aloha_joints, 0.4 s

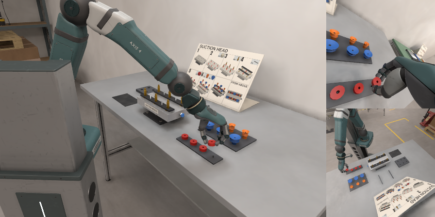R joints 94 15 118 10 0, 40 -520 69, 0 0 -100, -7 -100 0, 21, tips 15 28 124, 24 64 125, 7 63 124. Torso joints 529. Base. Camera -639 -385 511, 90 4 -43, 4 -100 -1
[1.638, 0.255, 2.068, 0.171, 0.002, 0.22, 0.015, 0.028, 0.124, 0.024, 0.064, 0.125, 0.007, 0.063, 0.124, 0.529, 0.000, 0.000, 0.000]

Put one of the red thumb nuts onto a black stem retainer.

[1.498, 0.050, 2.173, 0.275, 0.001, 0.05, 0.016, 0.038, 0.122, 0.023, 0.058, 0.123, 0.006, 0.060, 0.123, 0.529, 0.000, 0.000, 0.000]
